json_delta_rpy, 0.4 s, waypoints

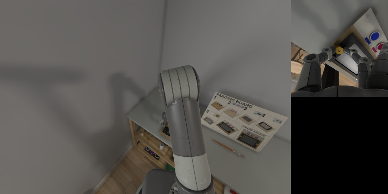R 519 40 48, 0 -2 -100, 21 -98 2, 22, tips 0 -24 176, 30 125 157, 0 21 178, -30 122 160. Base. Camera 22 167 807, 73 9 -68, 12 -99 0

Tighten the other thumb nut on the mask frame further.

{"arm": {"position": {"x": -0.2, "y": -0.4, "z": -0.8}, "rotation": {"roll": 0.1, "pitch": 0.1, "yaw": -38.1}, "grip": 0.03, "thumb": {"thumb_x": 0.0, "thumb_y": 23.2, "thumb_z": -10.1}, "index": {"index_x": 0.0, "index_y": -9.7, "index_z": 8.6}, "middle": {"middle_x": 0.0, "middle_y": -32.6, "middle_z": -15.7}, "ring": {"ring_x": 0.0, "ring_y": -6.6, "ring_z": 4.7}}}
